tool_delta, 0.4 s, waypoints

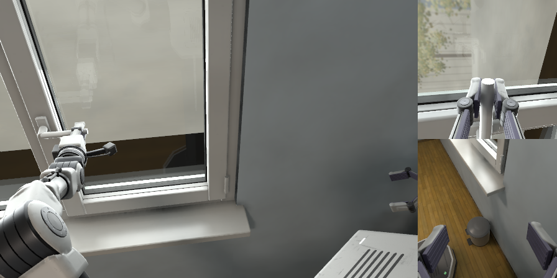R 474 785 686, -81 52 28, 31 -3 95, 96. L -354 683 819, -13 18 97, 3 98 -18, 15. Camera 2099, 0 66 75, 100 1 0

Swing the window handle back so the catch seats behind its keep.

R499499497500500500500 L496521508501495528485
